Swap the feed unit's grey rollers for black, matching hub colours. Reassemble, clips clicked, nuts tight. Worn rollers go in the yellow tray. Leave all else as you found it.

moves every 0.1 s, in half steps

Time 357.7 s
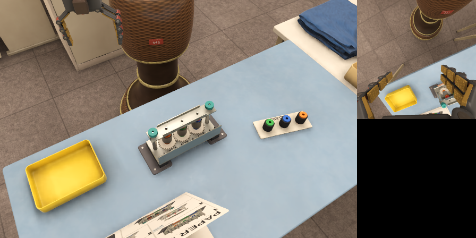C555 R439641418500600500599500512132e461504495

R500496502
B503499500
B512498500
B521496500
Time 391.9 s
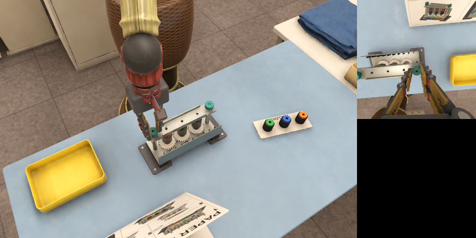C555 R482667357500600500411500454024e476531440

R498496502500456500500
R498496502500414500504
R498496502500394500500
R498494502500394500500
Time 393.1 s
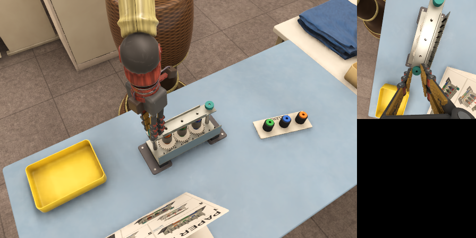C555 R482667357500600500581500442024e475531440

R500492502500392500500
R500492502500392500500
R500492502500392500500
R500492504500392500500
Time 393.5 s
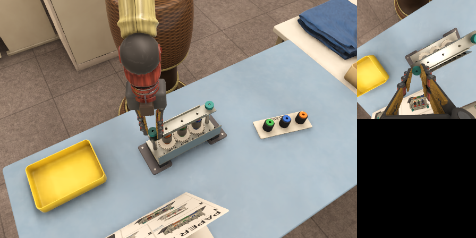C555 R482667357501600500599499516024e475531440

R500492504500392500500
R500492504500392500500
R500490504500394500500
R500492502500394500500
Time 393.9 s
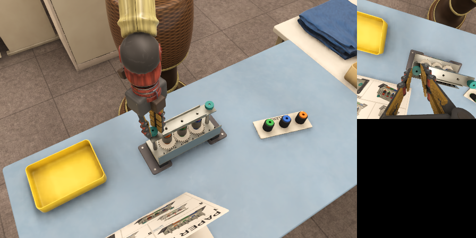C555 R482666357500600500560499580024e476530440

R500498502500392500500
R500500502500398500500
R498498502500436500500
R498496502500476500500
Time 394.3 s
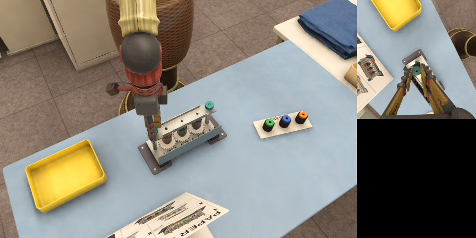C555 R482666357500600501498499600024e476531440

Re501498488
hold
hold
R498480502500504500500
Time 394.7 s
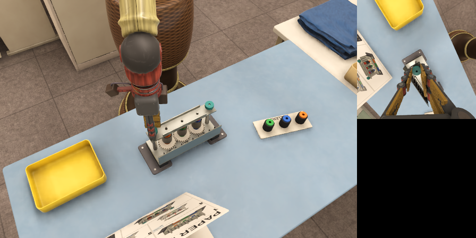C555 R482666357500600501496499600024e476530439

R496462502498512500500
R482454495498534500500
R467464488500558500500
R443484475502578500500
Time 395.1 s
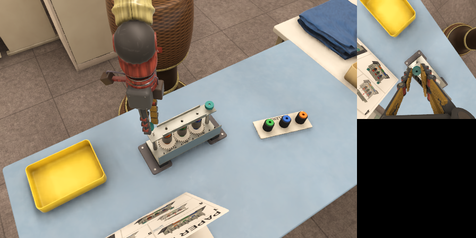C555 R479659356500600500520500598024e474527442

R430504464502588500500
R428524464500594500500
R437534471498598500500
R451548480498598500500
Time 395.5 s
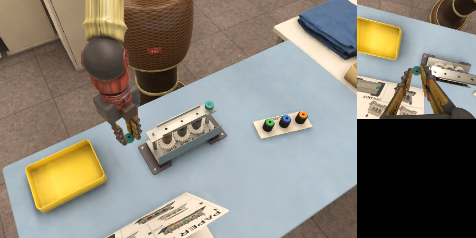C555 R465663348501600501576499565024e467533435

R463560486498598502500
R476576493500598502500
R486586495498598500500
R496590500498590500500
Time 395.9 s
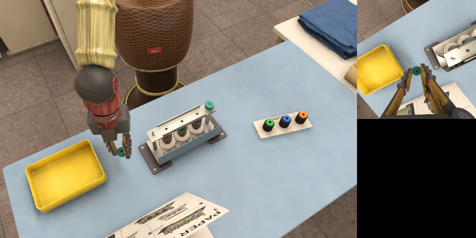C555 R459678346500600501600500499024e464543428

R500582502498576500500
R502564502498546502500
R502548504498518500500
R502530504
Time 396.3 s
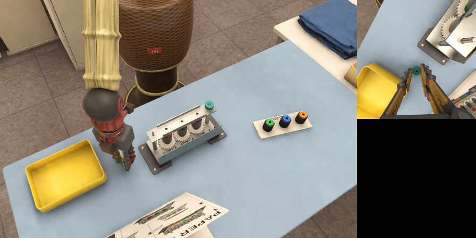C555 R459693346500600500593500463024e464552423

R500518502498500500515
R500506500
R502502502
hold
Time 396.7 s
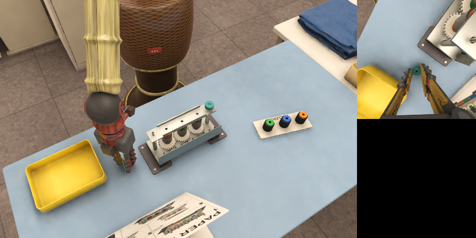C555 R459696346500600500593500463025e464553422

hold
hold
hold
hold
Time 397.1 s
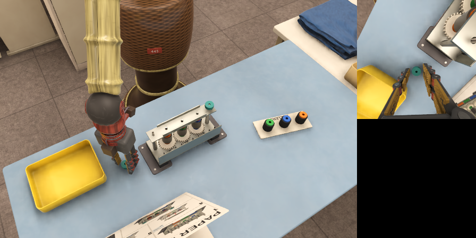C555 R459696346500600500593500463039e464554422

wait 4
R502496502
hold
hold
hold
R500478502
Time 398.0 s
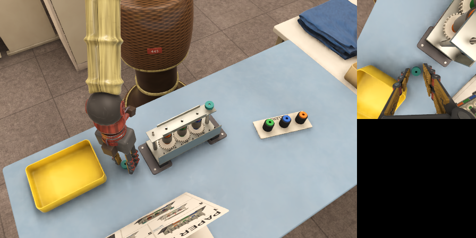C555 R459696346500600500593500463039e464554422

R500454502500504500500
R500422502500522500500
R502402504500544500500
R512390509500560500500
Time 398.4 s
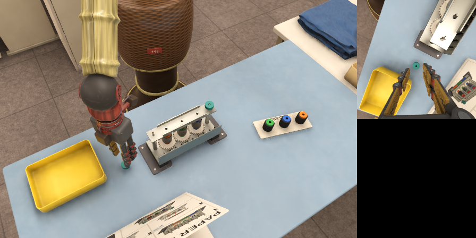C555 R460680346500600499583499445039e464545427

R525392515502570500500
R547408528502576500500
R568428537502578498500
R586452548500574498500
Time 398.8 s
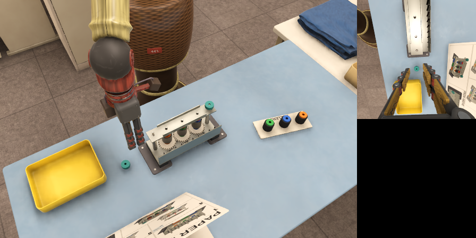C555 R471663352500600499543499410039e469532437

R591472553500568500500
R595488557502562500500
R595496555502560498500
R595498555500558498500
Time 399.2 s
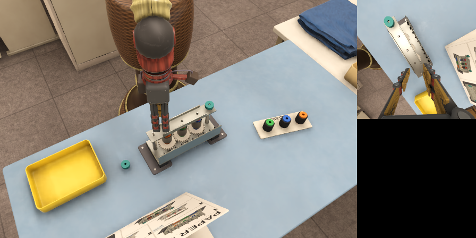C555 R491661363499600499499499400039e479526444

R595498555500558498500
R595496557500558498500
R593496555500558498500
R589496555502556498500
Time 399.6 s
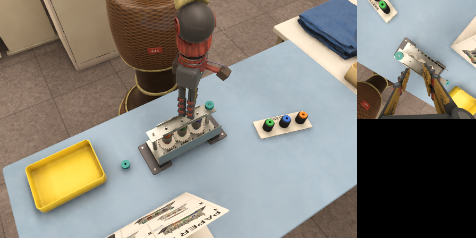C555 R511661374499600499458499409039e488523451

R584498550502554498500
R566508539500548498500
R547518528500540498500
R523526515500526498500
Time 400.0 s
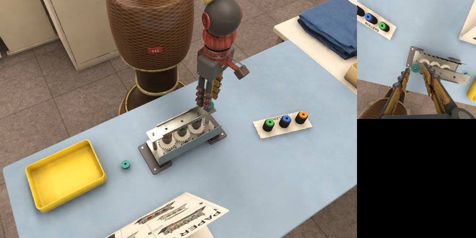C555 R524664382499600500432499427039e495522454

R508526506500514498480
R498518502
R496506502
hold
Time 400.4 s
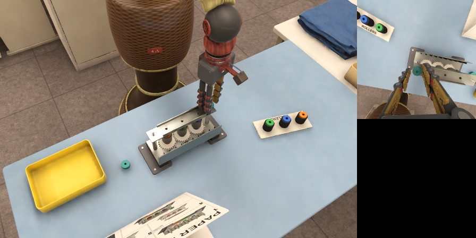C555 R524668382499600500429499430033e496524452

hold
hold
hold
hold
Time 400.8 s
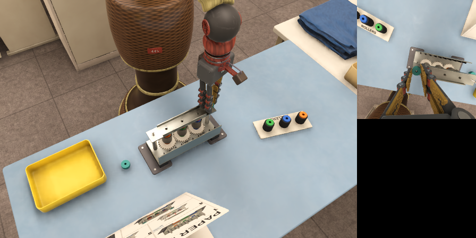C555 R524668382499600500429499430024e496524452

R502496502500500498492
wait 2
R500496502500456500500
R500496502500414500500
R500496502500392500500
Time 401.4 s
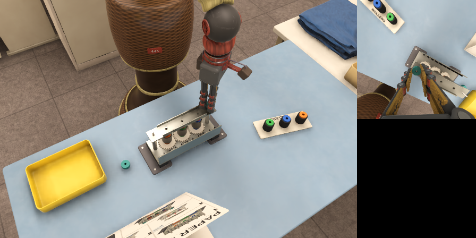C555 R524668382499600499461499408024e496524452

R500496502500390500500
R500496502500390500500
R500496502500392500504
R500496502502392500500
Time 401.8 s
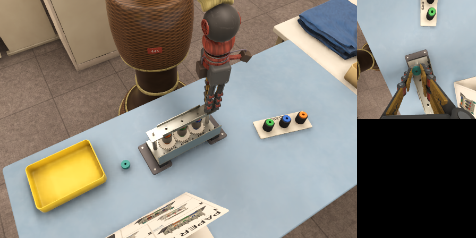C555 R524667382500600499536500407024e496524452

R500496502502390500500
R500496502500390500500
R500496502500390500500
R500496502502390500500
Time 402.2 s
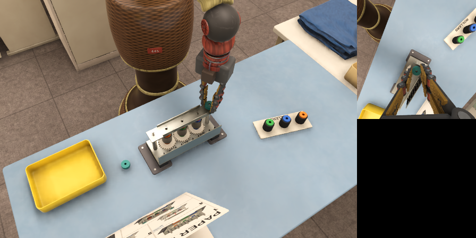C555 R524667382500600499592500460024e496524453

R500496502502390500500
R500496502502392500500
R500496502500392500500
R500496502500390500500
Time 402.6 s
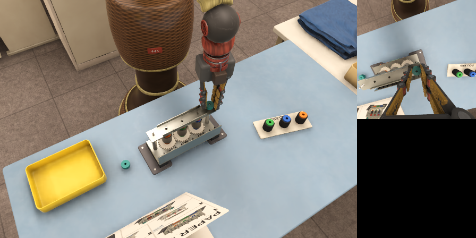C555 R524667381500600500594500535024e495525452

R500496502500390500500
R500496502500390500500
R500496502500390500500
R500496502500390500500
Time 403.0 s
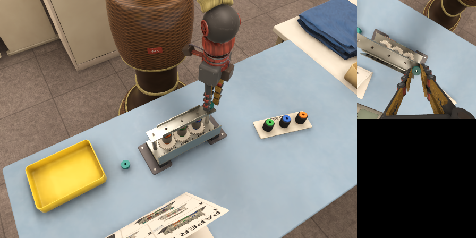C555 R524667381500600500541500591024e495525452

R500496502500392500500
R500496502500392500500
R500496502500390500500
R500496502500390500500
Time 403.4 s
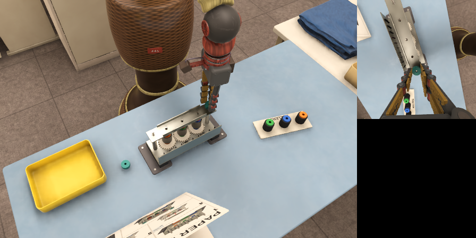C555 R524667381500600501466499594024e496525452

R500496502500390500500
R500496502500390500500
R500496502500390500500
R500496502500392500500
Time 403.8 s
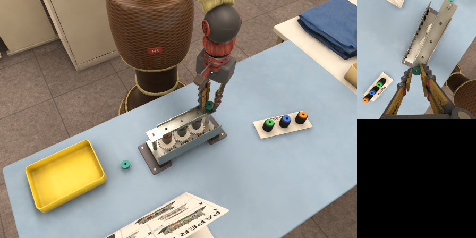C555 R524667382500600500410499543024e496525452

R500496502500398500512
R500496502500430500500
R500496502500464500500
hold
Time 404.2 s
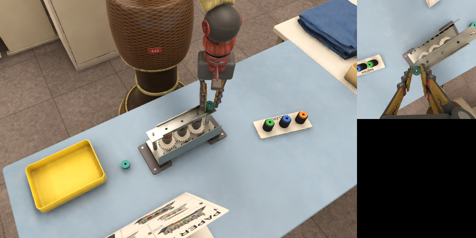C555 R524667382499600500400499502026e496525452

hold
hold
hold
hold
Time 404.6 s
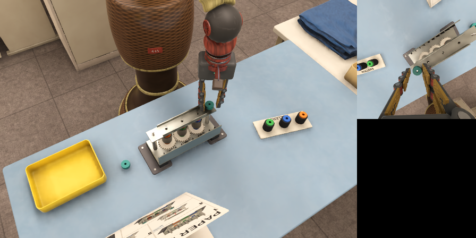C555 R524667382499600500400499501036e496525452

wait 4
R496498502
Re503498488
hold
R498496502
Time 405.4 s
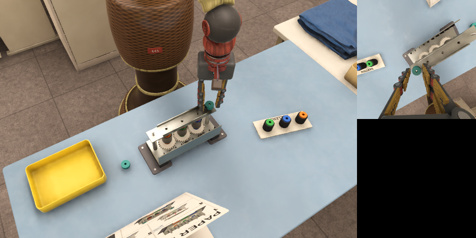C555 R524668382499600500400499501036e496524452

hold
R498496502500508500500
R498496502500546500500
R498496502498588498500
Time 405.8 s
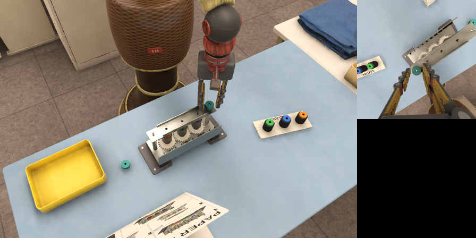C555 R524667382499600500401499514036e496524452

R498496502498610498500
R498496502500616500500
R498496502502616500500
R498496500500616500500
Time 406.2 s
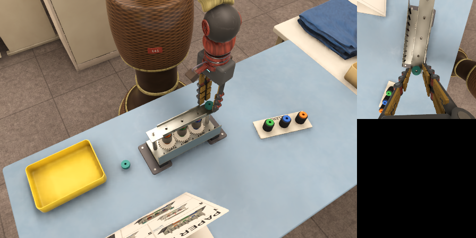C555 R524667382500600501442499582036e496524452

R496496500500616500500
R498496502500616500500
R498498502500616500500
R498496502498616500500
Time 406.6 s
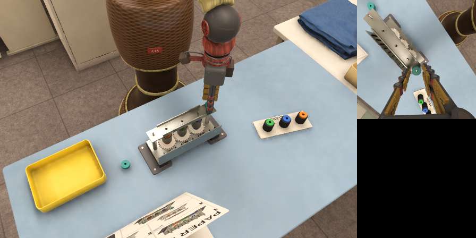C555 R524667381500600501522499597036e496524452

R496496502500616500500
R498496502500616498500
R498498502500616498500
R498496502500616500500
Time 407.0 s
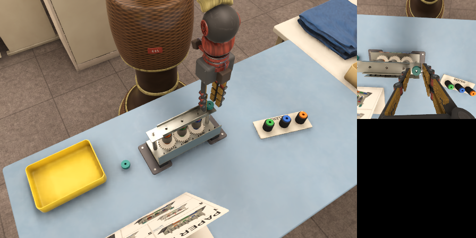C555 R524667381501600500587499549036e495524452

R496496502500614500500
R498496502500614500500
R498496504500616500500
R498496504500616500500
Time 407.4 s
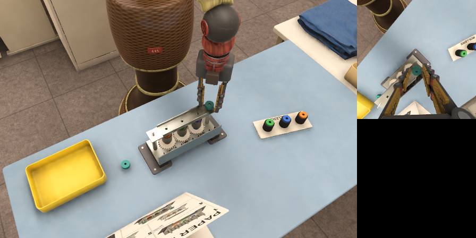C555 R524667382500600500595500468036e495524452

R498496502500616500500
R498498502500616498500
R498496502498616498500
R498496504500616500500
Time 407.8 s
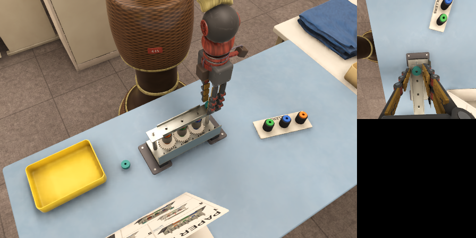C555 R524667382500600500540500408036e495524452

R500496504500616500500
R500498502500616500500
R498496502500616500500
R498496502500608500483
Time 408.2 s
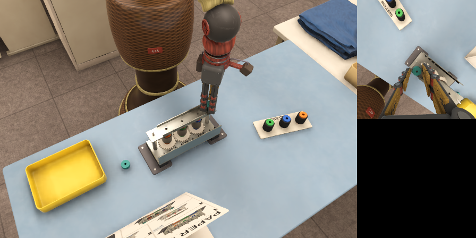C555 R524667382500600500458500409036e496524452

R498496502498574500500
R498496502498534500500
R498496502500510500500
hold
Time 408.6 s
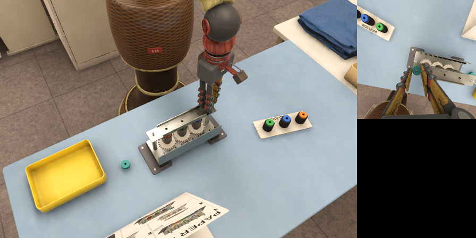C555 R524667382499600500430499429025e496524452

hold
hold
R498498502500500498492
hold
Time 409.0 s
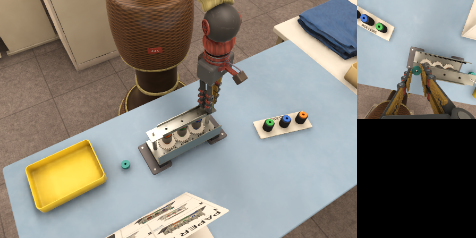C555 R524667382499600500430500429024e496524452

hold
R498498502500454500500
R498498502500406500500
R498498502500384500504
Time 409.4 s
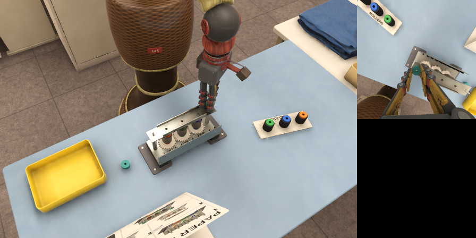C555 R524667382500600500456500410024e496524452

R498498502500384500500
R498498502500384500500
R498498502500384500500
R498498502500384500500
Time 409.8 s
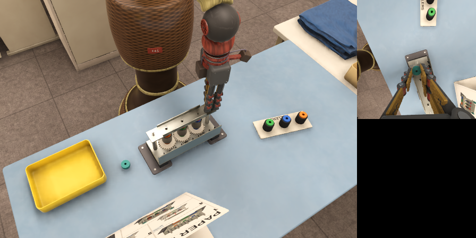C555 R524667382500600500537500407024e495524452

R498498504500384500500
R498498504500384500500
R498498504500384500500
R498498504500384500500
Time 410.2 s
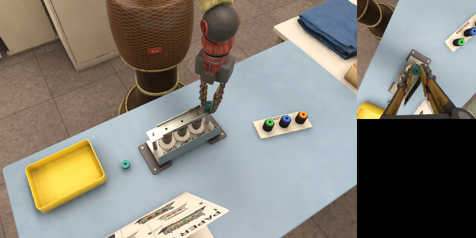C555 R524667381500600500594500465024e495524452

R498498504500384500500
R498498504500384500500
R498498504500384500500
R498498504500384500500
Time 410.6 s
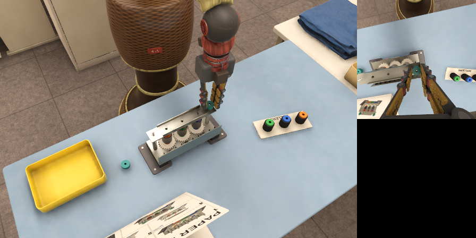C555 R524667381500600500589499546024e495524452

R498498504500384500500
R498498504500384500500
R498498502500384500500
R498498502500384500500
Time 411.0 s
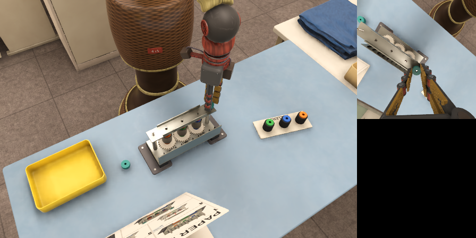C555 R524667381500600501525499597024e495525452

R498498502500384500500
R498498502498384500500
R498498502498384500500
R498498502498384500500
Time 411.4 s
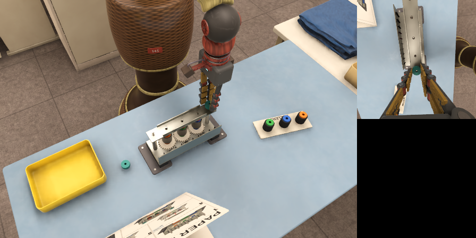C555 R524667381500600501445499584024e495525452

R498498502498384500500
R498498502498384500500
R498498502498390500512
R498498502498426500500
